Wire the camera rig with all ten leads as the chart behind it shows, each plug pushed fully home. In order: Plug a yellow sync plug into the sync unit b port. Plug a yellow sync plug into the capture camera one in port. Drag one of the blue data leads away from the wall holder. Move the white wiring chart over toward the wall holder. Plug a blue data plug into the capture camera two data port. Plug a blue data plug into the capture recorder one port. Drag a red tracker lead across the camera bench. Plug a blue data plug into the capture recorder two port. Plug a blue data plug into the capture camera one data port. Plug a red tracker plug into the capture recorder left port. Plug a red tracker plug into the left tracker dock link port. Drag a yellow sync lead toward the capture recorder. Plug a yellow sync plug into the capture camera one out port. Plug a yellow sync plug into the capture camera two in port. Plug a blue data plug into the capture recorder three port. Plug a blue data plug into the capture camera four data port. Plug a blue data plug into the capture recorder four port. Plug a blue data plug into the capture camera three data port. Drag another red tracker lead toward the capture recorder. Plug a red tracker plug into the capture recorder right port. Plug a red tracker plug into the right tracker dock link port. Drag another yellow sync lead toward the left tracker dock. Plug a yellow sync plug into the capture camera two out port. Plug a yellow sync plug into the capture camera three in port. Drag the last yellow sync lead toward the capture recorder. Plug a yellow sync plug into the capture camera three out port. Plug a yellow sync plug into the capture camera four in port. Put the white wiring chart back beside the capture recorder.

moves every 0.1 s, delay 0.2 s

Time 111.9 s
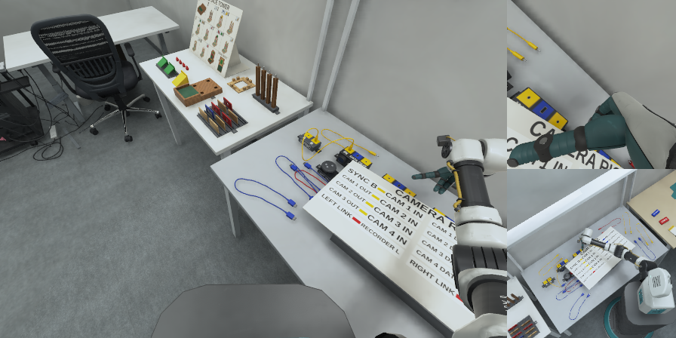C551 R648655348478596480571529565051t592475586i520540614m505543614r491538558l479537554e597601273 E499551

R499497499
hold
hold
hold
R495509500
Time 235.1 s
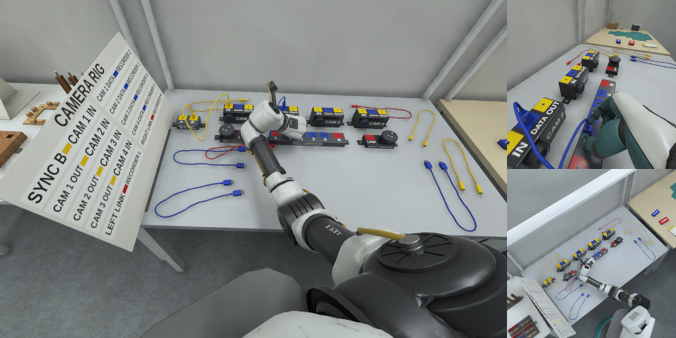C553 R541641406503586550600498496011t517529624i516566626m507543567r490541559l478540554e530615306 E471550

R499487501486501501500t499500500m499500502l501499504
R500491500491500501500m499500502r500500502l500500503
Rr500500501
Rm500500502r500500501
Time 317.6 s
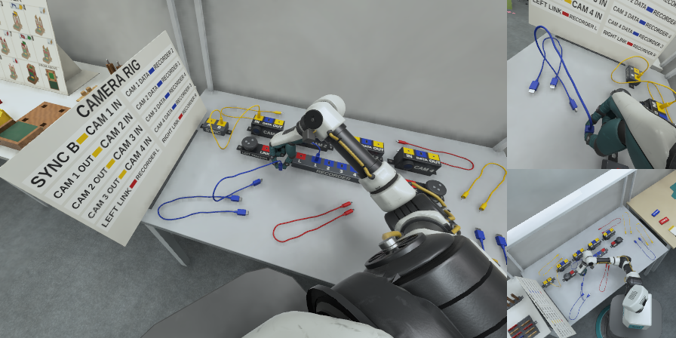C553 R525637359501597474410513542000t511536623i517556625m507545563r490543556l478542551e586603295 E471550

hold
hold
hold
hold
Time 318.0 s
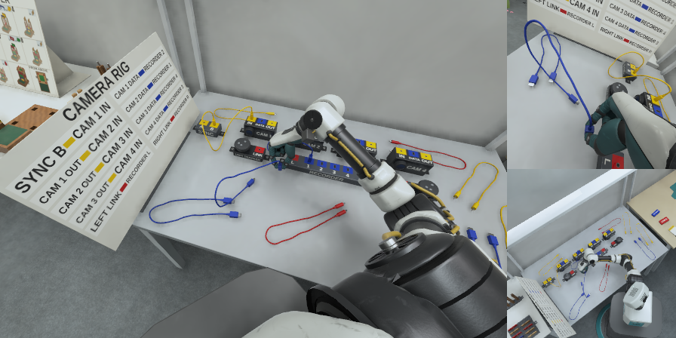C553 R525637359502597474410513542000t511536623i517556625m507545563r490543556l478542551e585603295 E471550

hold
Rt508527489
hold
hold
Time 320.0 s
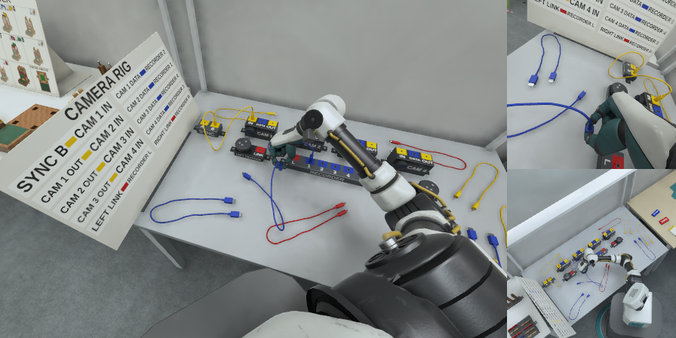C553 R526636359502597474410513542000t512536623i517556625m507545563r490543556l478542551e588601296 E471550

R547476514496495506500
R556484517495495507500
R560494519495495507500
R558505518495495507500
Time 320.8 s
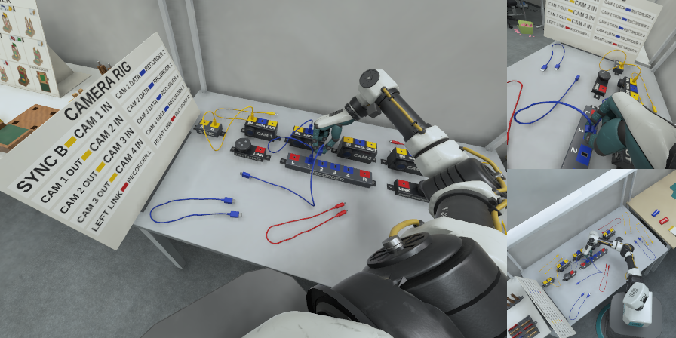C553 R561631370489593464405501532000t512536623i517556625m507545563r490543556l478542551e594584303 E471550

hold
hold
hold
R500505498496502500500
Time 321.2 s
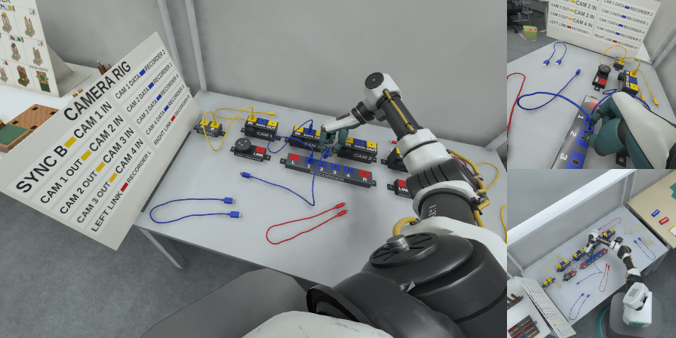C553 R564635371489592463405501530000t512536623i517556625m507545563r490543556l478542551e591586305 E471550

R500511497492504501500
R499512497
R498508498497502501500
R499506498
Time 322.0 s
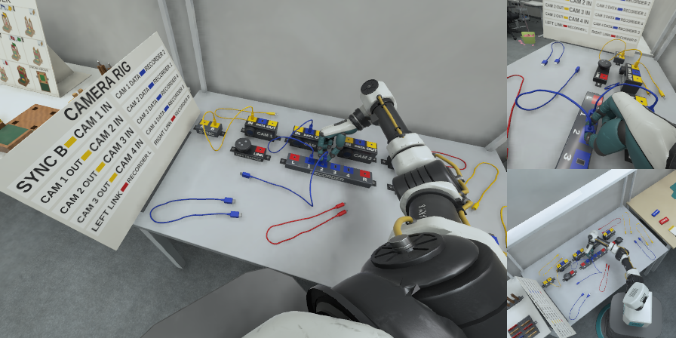C553 R564641370486589456406502534000t512536623i517556625m507545563r490543556l478542551e586590307 E471550

hold
hold
R499502498t509527488
R499504498t509528488i505472486
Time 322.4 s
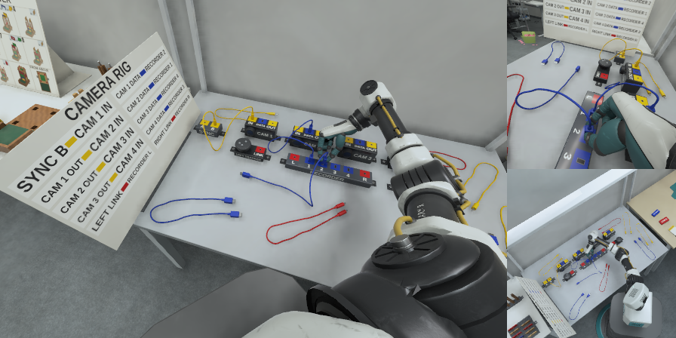C553 R564641371486589457406502534000t512536623i517556625m507545563r490543556l478542551e586590307 E471550

R500505498
R500505498
R500506499
R500506499
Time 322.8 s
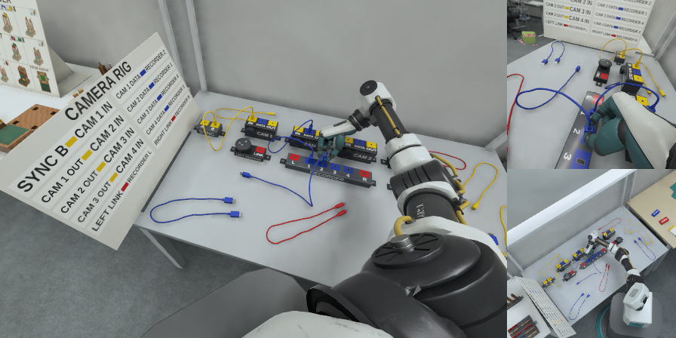C553 R564642371486589457406502534000t513536624i516556625m507545563r490543556l478542551e586590308 E471550

hold
Rt506528488
hold
hold
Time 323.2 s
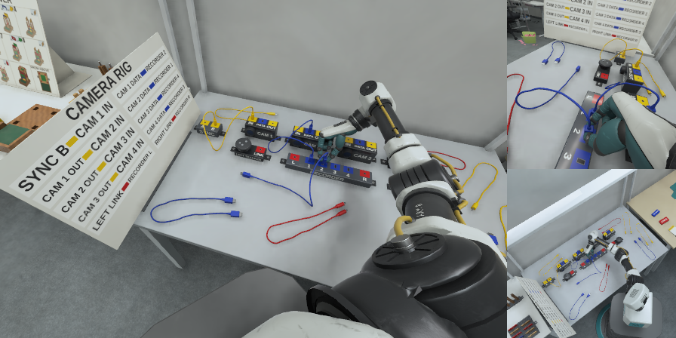C553 R564642371486589457406501533000t513536624i516556625m507545563r490543556l478542551e586590309 E471550

hold
R499499499
R499493499
R498493499
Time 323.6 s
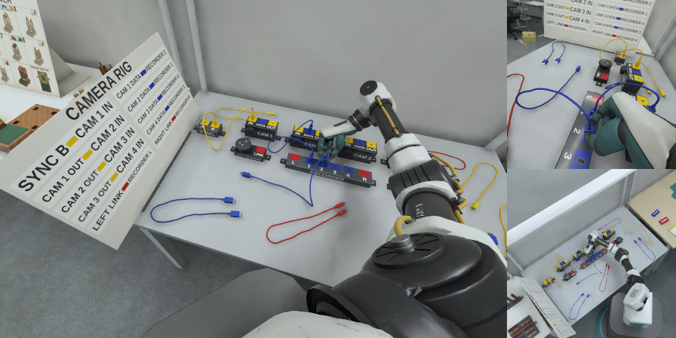C553 R565642371486589457406501533000t512536623i516556625m507545563r490543556l478542551e586590308 E471550

R497495499t507527489i506473486
R497499498
R498502498
R499502498
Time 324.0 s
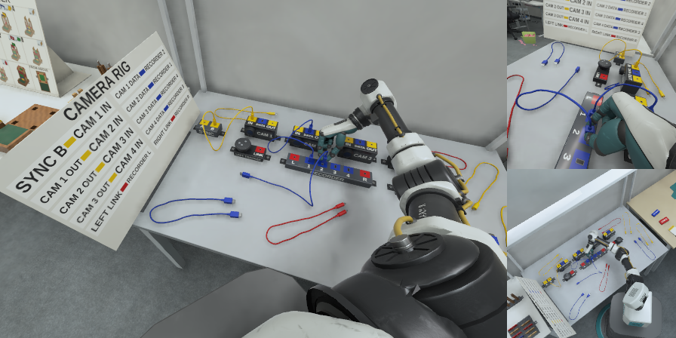C553 R564640370486589456406502534000t511536623i516556625m507545563r490543556l478542551e587590307 E471550

R499501499
R499501498
hold
R500501498
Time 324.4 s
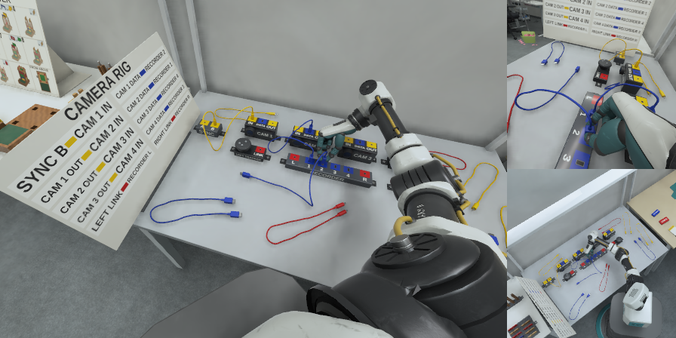C553 R564641371486589457406502534000t511536624i516556625m507545563r490543556l478542551e586590307 E471550

hold
hold
R499498498
R499495498
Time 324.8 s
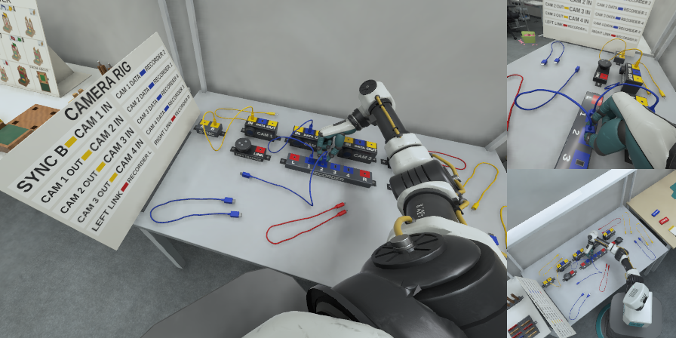C553 R564641371486589457406502534000t511536624i516556625m507545563r490543556l478542551e586590308 E471550

R502495497
R504496497
R504499496
R501501497
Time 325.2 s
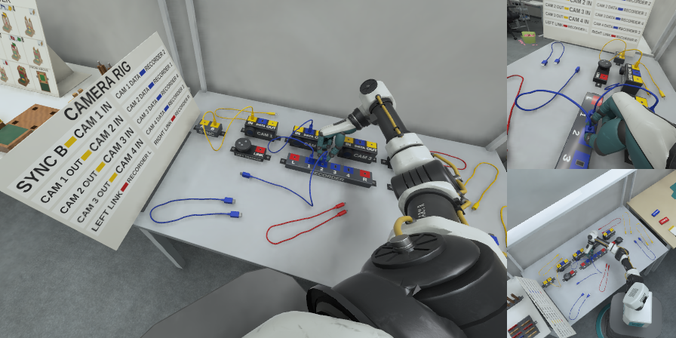C553 R564640370486589456406502534000t511536624i516556625m507545563r490543556l478542551e587590307 E471550

R500502498
R499501499
R499501498
R499501498
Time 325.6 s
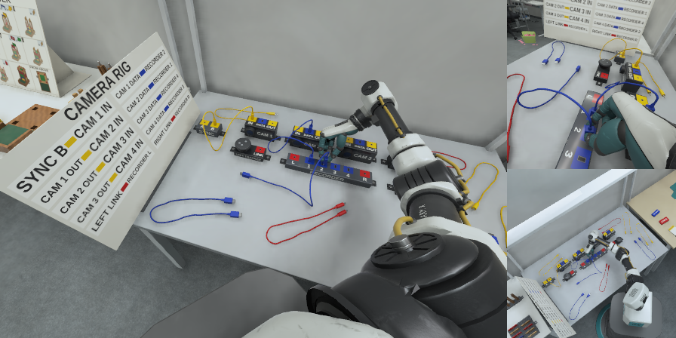C553 R565641370486589456406502534000t511536624i516556625m507545563r490543556l478542551e587590307 E471550

hold
hold
hold
R499498498
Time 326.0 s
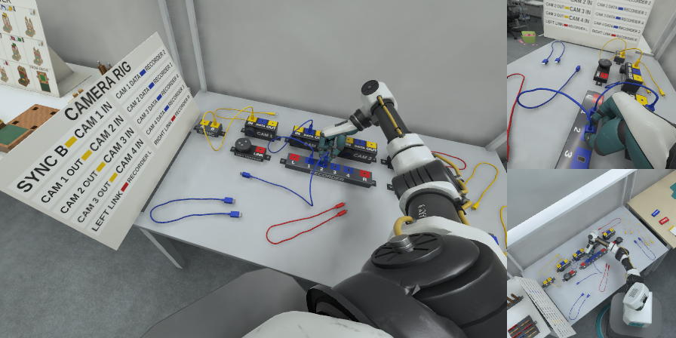C553 R565641370486589456406502534000t511536624i516556625m507545563r490543556l478542551e587590307 E471550

R499495498
R498495497t508527488i505474487
R496496497
R496499497
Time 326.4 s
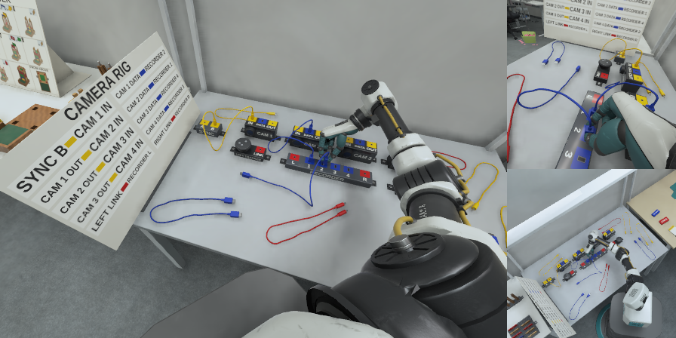C553 R565640370486589456406502534000t511536624i516556625m507545563r490543556l478542551e588589306 E471550

R498502498
R499503498
hold
R500501498
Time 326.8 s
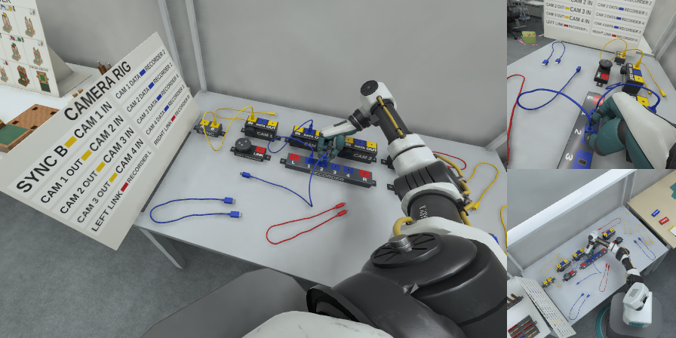C553 R564641370486589456406502534000t512536623i517556625m507545563r490543556l478542551e587590306 E471550

hold
hold
R499498498
R500495498
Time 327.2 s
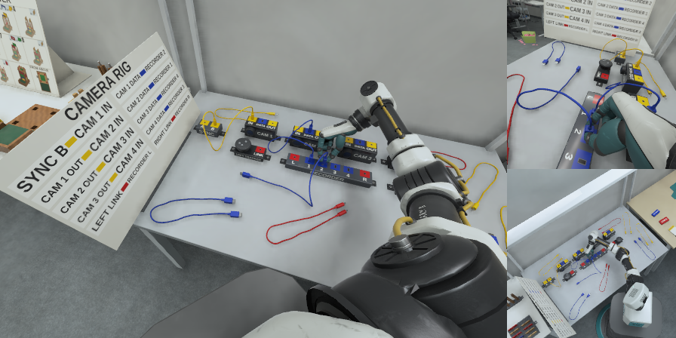C553 R564641370486589457406502534000t512536623i517556625m507545563r490543556l478542551e587590307 E471550

R501495501
R501496503
R500499502
R499501500
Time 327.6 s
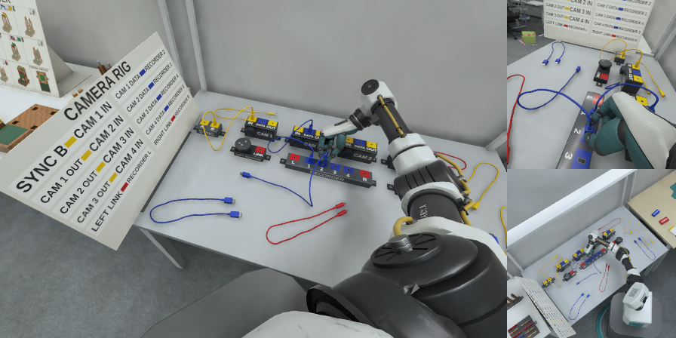C553 R564640371486589456406502534000t512536623i517556625m507545563r490543556l478542551e587590307 E471550

R500502498t509527489
R499501498
hold
R499501498
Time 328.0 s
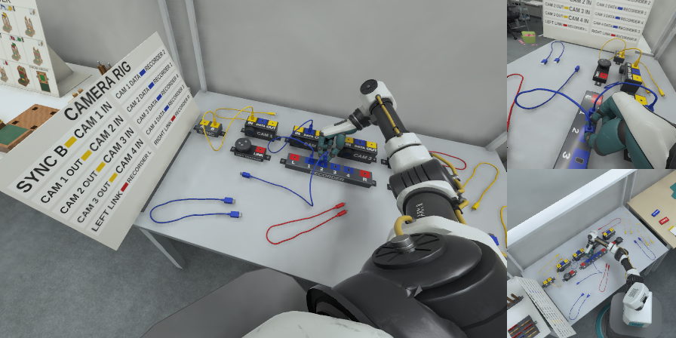C553 R565641371486589456406502534000t512536624i517556625m507545563r490543556l478542551e586590308 E471550

hold
hold
R500502499t508528487i505473486
R500504499
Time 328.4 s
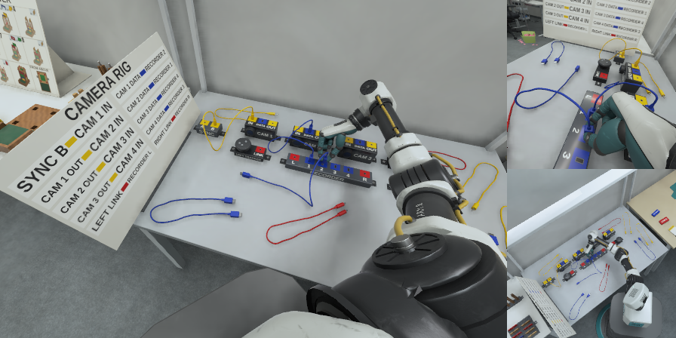C553 R565641371486589457406502534000t513536624i517556625m507545563r490543556l478542551e586590308 E471550

R499505498
R499506498
hold
R500506499
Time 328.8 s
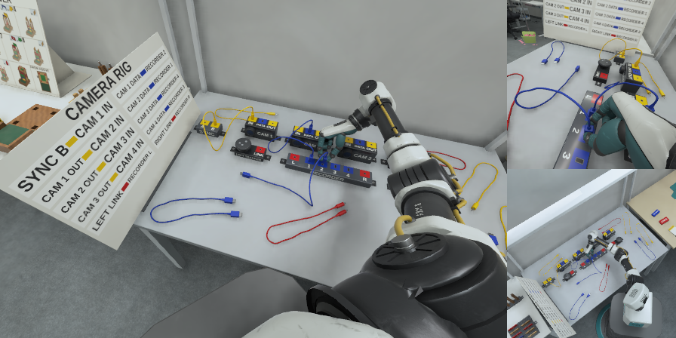C553 R565642371486589457406502533000t513536623i516556625m507545563r490543556l478542551e585591309 E471550

hold
hold
R500500499
R499494498t506527488
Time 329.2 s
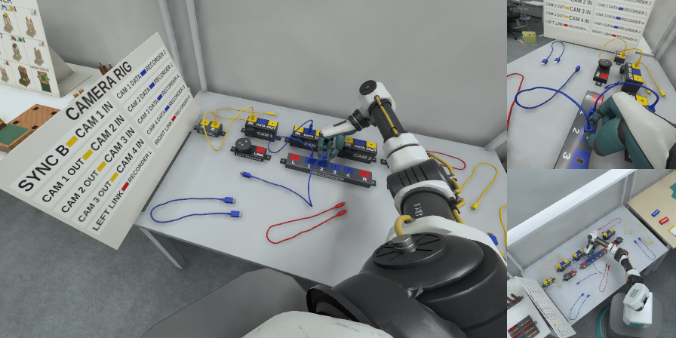C553 R565642372486589457406502533000t514536623i516556625m507545563r490543556l478542551e585591309 E471550

R499490498
R499488498
R499490498
hold
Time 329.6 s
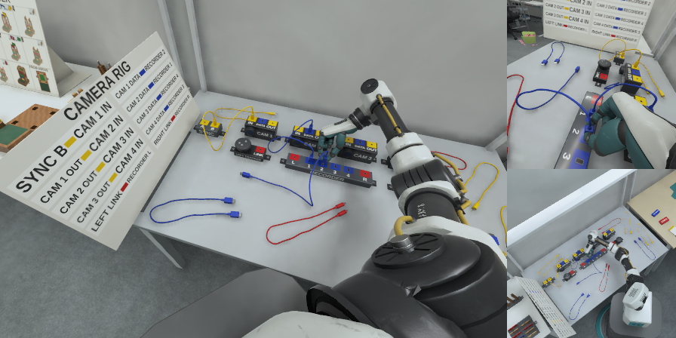C553 R564639371486589456406502534000t512536623i516556625m507545563r490543556l478542551e587589307 E471550

hold
hold
hold
R500498498498500500500
R500499498496500501500
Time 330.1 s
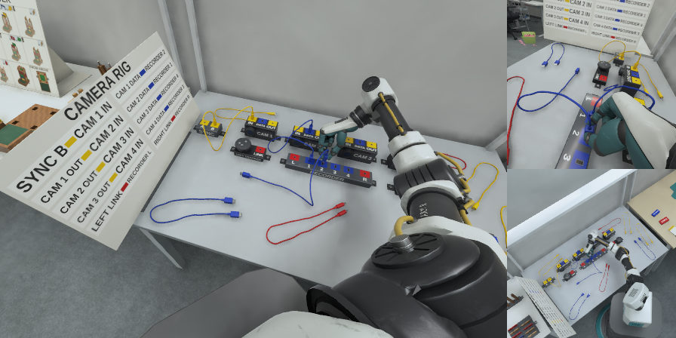C553 R564639371486589456406502534000t512536623i516556625m507545563r490543556l478542551e587589307 E471550

R499501498496500501500
R499503498
R499505498
R499505498
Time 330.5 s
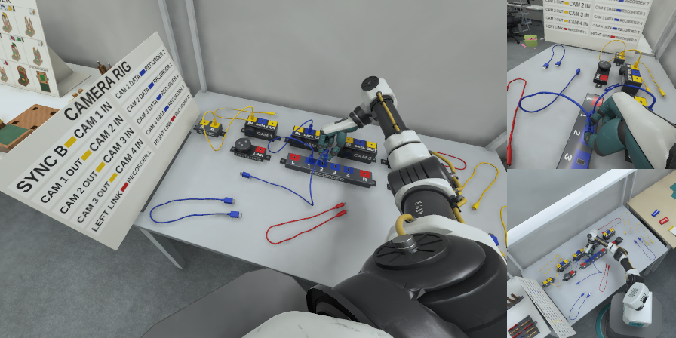C553 R564640370485587453406502534000t512536623i516556625m507545563r490543556l478542551e584590309 E471550

R499503498
R499501498
R499500498
R499501498
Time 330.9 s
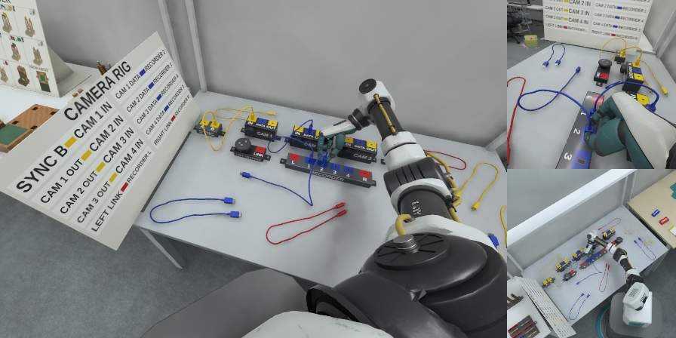C553 R564641371485587453406503534000t512536623i516556625m507545563r490543556l478542551e583590310 E471550

hold
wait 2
R499501498
R499503498
R499504498
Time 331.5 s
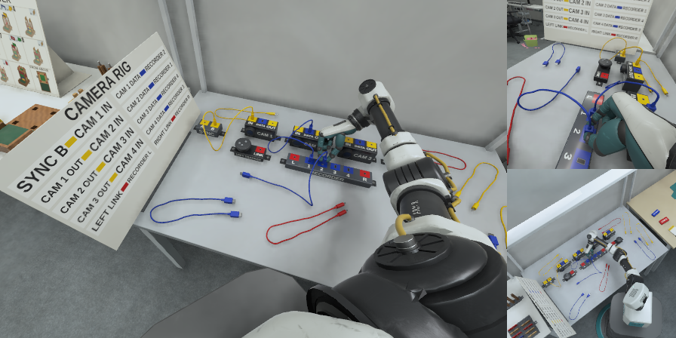C553 R564642371485587453406503534000t513536623i516556625m507545563r490543556l478542551e583591310 E471550

R499505498
hold
R500505498
hold
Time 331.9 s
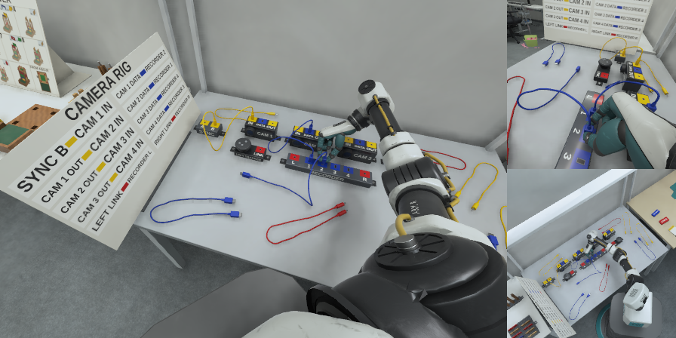C553 R564642371485587453406502534000t514536624i516556625m507545563r490543556l478542551e582591311 E471550

hold
Rt504528488i506472486
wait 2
R500506497t504534483i507466480
R499508497t505536482i508465479
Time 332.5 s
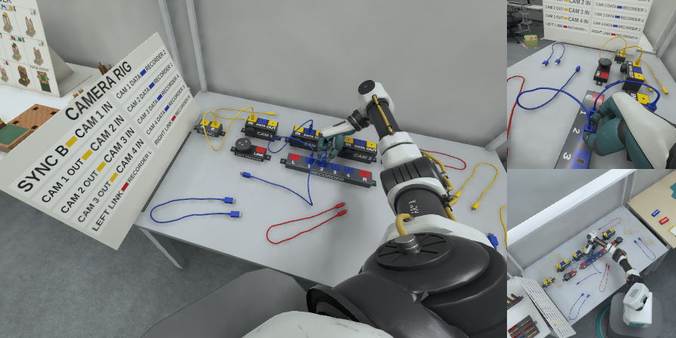C553 R564642371485587453406502534000t515536624i516556625m507545563r490543556l478542551e582591311 E471550

R499509497
R499510497t505536481i507465478
R500511497
hold
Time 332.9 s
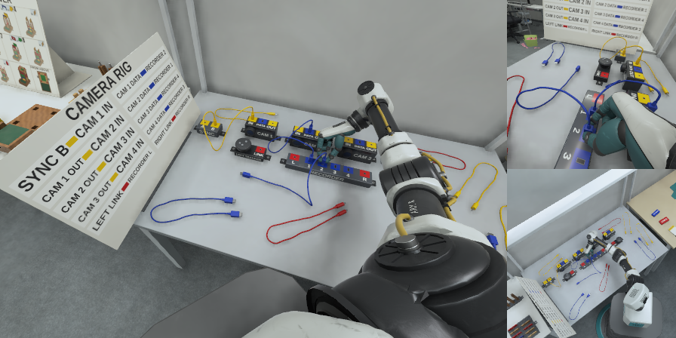C553 R564643372485587453406502534000t515536624i516556625m507545563r490543556l478542551e582591312 E471550

hold
R499507497
hold
hold
R499502498t504528488i505472486
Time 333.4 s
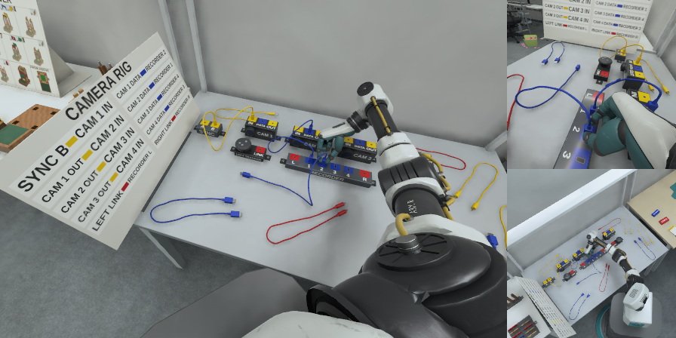C553 R565644372485587453406502534000t515536624i517555625m507545563r490543556l478542551e581591312 E471550

R499498498t501510497i501490496
R499497498t500499500i500501500
Rt500497500i500503500
Rt500496500i500504500
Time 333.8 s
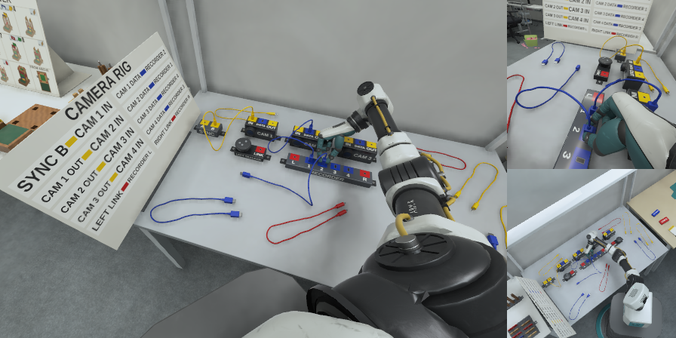C553 R564644371485587453406502534002t514534624i516557625m507545563r490543556l478542551e582591311 E471550

Rt501490500i499511500m500499505r500498504l500498504
Rt501492500m500499504r500499503l500499503
Rt501496500m500499507r500498506l501498506
R500496498t500502500i499500500m499500506r500500504l501499504
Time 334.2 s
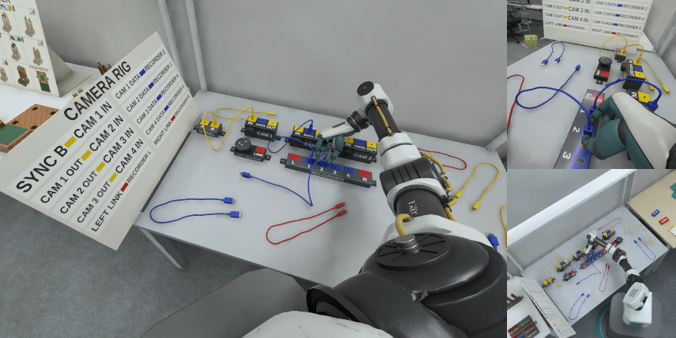C553 R564644371485587453406503534015t515526624i516567625m507544566r490541559l478540554e582591310 E471550

R499485498i499499500m499500506r500500504l501499504
R499471498m500500503r500500502
R499454498503496501500m500500502r500500502l500500502
R498444497507491503500
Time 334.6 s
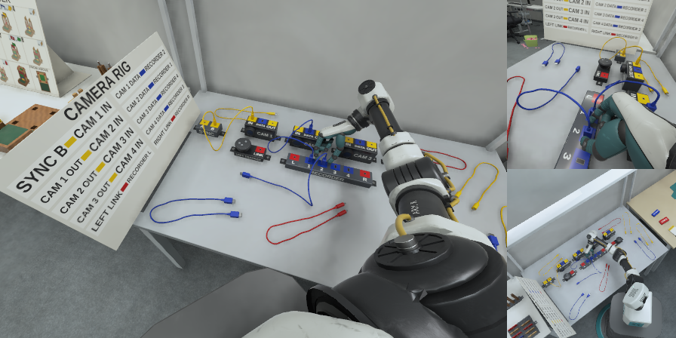C553 R564639371485587453406502534013t515527624i515567625m506543573r490541564l479539559e584590309 E471550

R497443496514484507500r500500501
R496451495518477510500r500499501
R494458495521473512500
R492464495522472512500
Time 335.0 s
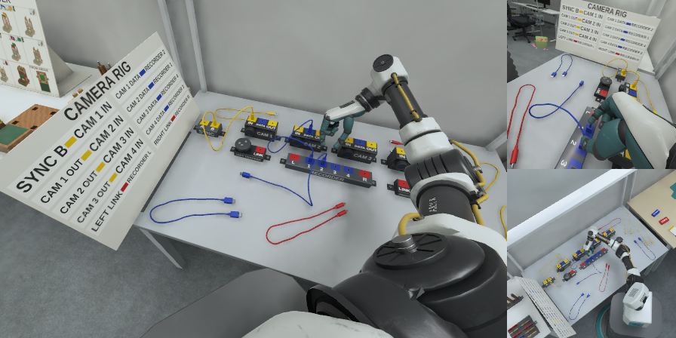C553 R563620371487593464401492515013t515527624i515567625m506543574r490541565l478539560e592581308 E471550

R486472494522473512500
R480481493522472512500
R472490493521472512500
R468496493522472511500
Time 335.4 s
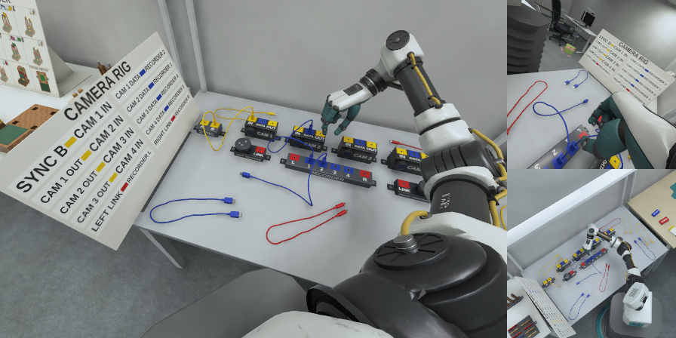C553 R558609370482597487406479473013t515527624i515567625m506543574r490540566l478539560e594577308 E471550

R465499493522472511500
R467501493522473511500
R470506494522473512500
R476513494522473512500
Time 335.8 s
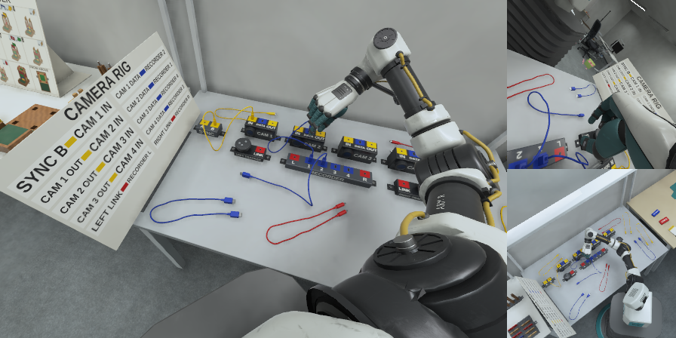C553 R546608369469595506426480435013t515527624i515567625m506543574r490540566l478539560e592580308 E471550

R484520495520474511500
R491523497518476510500
R496521498514481508500
R498516498511487506500
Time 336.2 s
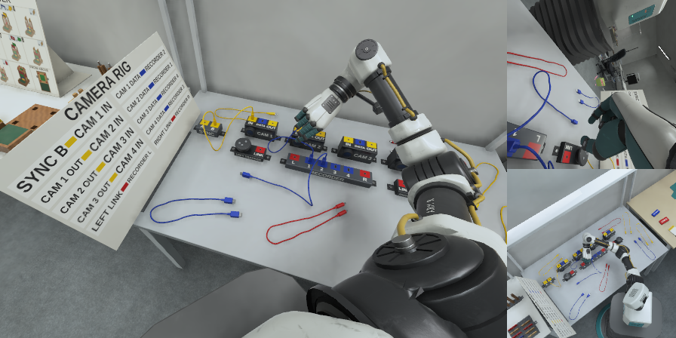C553 R538615368451585518455493411013t515527624i515567625m506543574r490540566l478539560e589586308 E471550

R499508498507493503500
hold
hold
hold
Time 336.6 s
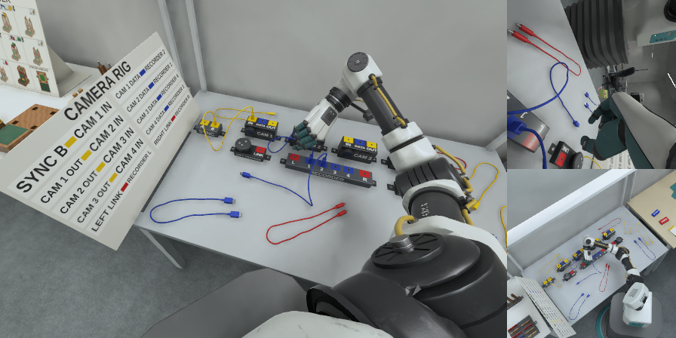C553 R537620368444581520467500406013t515527624i515567625m506543574r490540566l478539560e588588307 E471550

B503503500
B511512500
B523523500
B533534500
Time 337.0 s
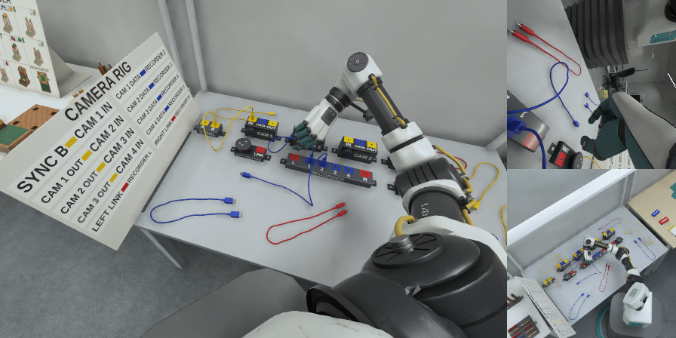C553 R536620368444580520467500406013t515527624i515567625m506543574r490540566l478539560e586588308 E471550

B538539501
B537539501
B531532501
B520521500
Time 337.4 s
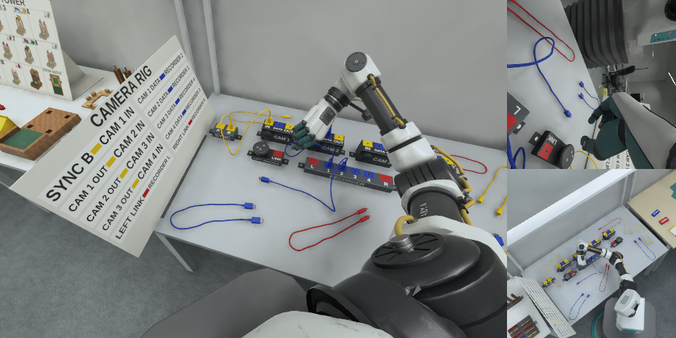C553 R537619368445581520467500406013t515527624i515567625m506543574r490540566l478539560e589588307 E471550

hold
hold
hold
hold
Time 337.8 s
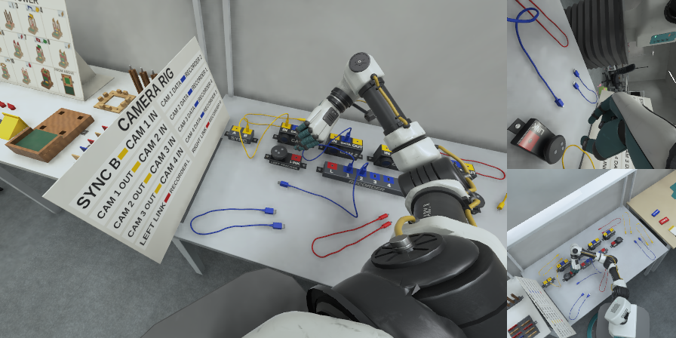C553 R539620367445581520467500406013t515527624i515567625m506543574r490540566l478539560e591587306 E471550

R493498500
hold
hold
hold
